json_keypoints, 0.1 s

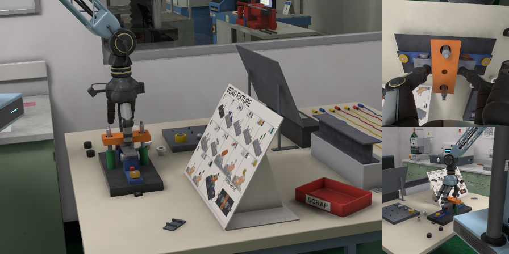R 578 8 129, -1 0 -100, -35 94 0, 65, tips 0 -46 176, 30 124 157, 0 42 178, -30 122 159. Base. Camera 1010 -1709 642, -13 95 -27, 99 12 -4
{"arm": {"points": [578.6, 9.0, 249.2, 592.9, -31.6, 129.3, 563.1, 48.5, 129.1], "thumb": [0.0, -46.3, 176.0], "index": [30.3, 124.4, 157.2], "middle": [0.0, 42.5, 177.8], "ring": [-30.3, 122.5, 159.0]}, "base": [0.0, 0.0, 0.000]}

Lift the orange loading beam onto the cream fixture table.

{"arm": {"points": [577.8, 8.6, 245.7, 590.9, -28.1, 125.8, 563.9, 44.2, 125.5], "thumb": [0.0, -41.3, 176.0], "index": [30.3, 124.4, 157.3], "middle": [0.0, 37.6, 177.8], "ring": [-30.3, 124.9, 156.8]}}
